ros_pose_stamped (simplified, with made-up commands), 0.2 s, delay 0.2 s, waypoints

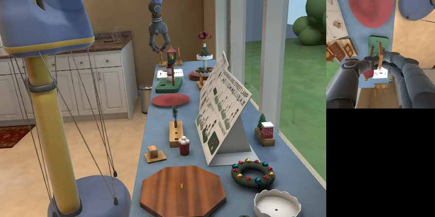R 579 -109 309, 19 27 -94, -80 60 2, 4, tips 0 -14 176, 15 13 178, -15 12 178. Base. Camera -253 -1685 570, 43 83 -35, 87 -48 -8
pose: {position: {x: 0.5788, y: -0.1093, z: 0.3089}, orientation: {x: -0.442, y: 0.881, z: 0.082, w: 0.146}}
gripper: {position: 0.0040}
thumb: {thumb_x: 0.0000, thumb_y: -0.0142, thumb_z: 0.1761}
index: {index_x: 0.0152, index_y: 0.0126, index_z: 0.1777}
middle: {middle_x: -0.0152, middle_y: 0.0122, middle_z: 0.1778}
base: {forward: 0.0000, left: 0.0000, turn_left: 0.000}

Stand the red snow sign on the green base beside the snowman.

pose: {position: {x: 0.6025, y: -0.0609, z: 0.3098}, orientation: {x: -0.453, y: 0.876, z: 0.083, w: 0.147}}
gripper: {position: 0.0003}
thumb: {thumb_x: 0.0000, thumb_y: -0.0091, thumb_z: 0.1740}
index: {index_x: 0.0152, index_y: 0.0079, index_z: 0.1760}
middle: {middle_x: -0.0152, middle_y: 0.0082, middle_z: 0.1762}
base: {forward: 0.0001, left: 0.0003, turn_left: 0.001}
